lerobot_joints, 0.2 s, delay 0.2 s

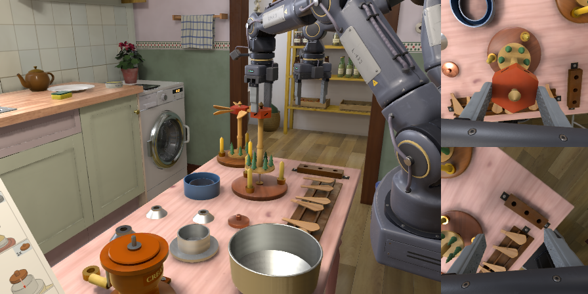R joints -9 19 -8 94 -19 68 51, 459 -254 252, 0 0 -100, -68 -74 0, 78. L joints -35 50 -6 61 -13 80 30, 529 -37 265, 0 0 -100, -6 -100 0, 59. Torso joints 514. Base. Camera 41 907 482, 53 -79 -31, -83 -55 -1
{"right_j1.pos": -8.6, "right_j2.pos": 19.0, "right_j3.pos": -7.6, "right_j4.pos": 94.2, "right_j5.pos": -19.1, "right_j6.pos": 68.3, "right_j7.pos": 51.1, "right_grip.pos": 71, "left_j1.pos": -34.8, "left_j2.pos": 49.7, "left_j3.pos": -5.6, "left_j4.pos": 60.7, "left_j5.pos": -13.0, "left_j6.pos": 80.1, "left_j7.pos": 30.5, "left_grip.pos": 54, "t1.pos": 513.8, "forward.pos": 0.0, "left.pos": 0.0, "turn_left.pos": 0.0}

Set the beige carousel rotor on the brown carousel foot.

{"right_j1.pos": -8.6, "right_j2.pos": 19.0, "right_j3.pos": -7.6, "right_j4.pos": 94.2, "right_j5.pos": -19.1, "right_j6.pos": 68.3, "right_j7.pos": 51.1, "right_grip.pos": 71, "left_j1.pos": -34.0, "left_j2.pos": 51.3, "left_j3.pos": -5.8, "left_j4.pos": 65.1, "left_j5.pos": -13.3, "left_j6.pos": 74.1, "left_j7.pos": 31.1, "left_grip.pos": 45, "t1.pos": 513.8, "forward.pos": -0.1, "left.pos": 0.1, "turn_left.pos": 0.0}
